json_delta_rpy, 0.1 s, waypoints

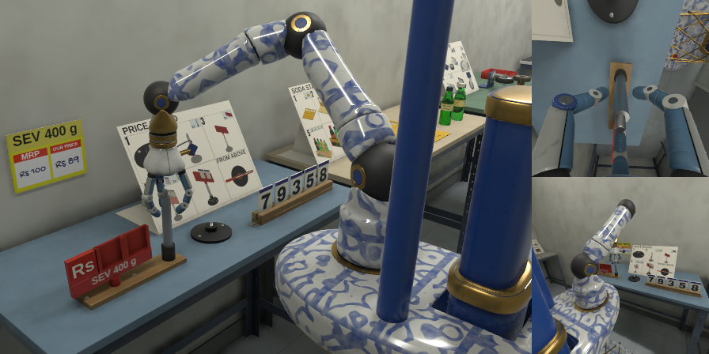R 516 133 147, 0 0 -100, -90 43 0, 41, tips 0 -28 147, 25 14 146, -25 14 147. Base. Camera -352 843 664, 59 -72 -37, -77 -64 2

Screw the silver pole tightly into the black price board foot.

{"arm": {"position": {"x": -0.8, "y": 0.8, "z": 0.5}, "grip": 0.17, "thumb": {"thumb_x": 0.0, "thumb_y": 9.7, "thumb_z": 0.0}, "index": {"index_x": -7.3, "index_y": -3.8, "index_z": 0.0}, "middle": {"middle_x": 7.7, "middle_y": -4.6, "middle_z": 0.0}}, "base": {"forward": 0.1, "left": 0.0, "turn_left": 0.0}}
